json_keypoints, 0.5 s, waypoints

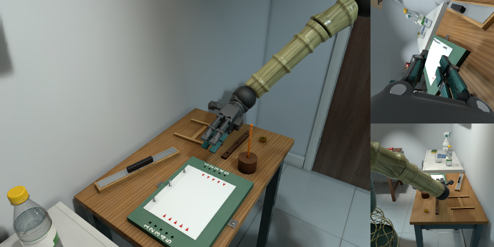R 703 74 869, -6 96 -26, 15 -25 -96, 30. Base. Camera 308 639 1375, 56 -63 -53, -77 -64 -4
{"arm": {"points": [710.0, -41.2, 900.8, 699.4, 80.7, 893.3, 707.1, 68.2, 845.5]}, "base": [0.0, 0.0, 0.000]}

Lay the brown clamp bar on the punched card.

{"arm": {"points": [703.0, -56.6, 955.2, 682.5, 48.4, 895.4, 712.0, 23.9, 863.3]}, "base": [-0.1, 0.0, 0.000]}
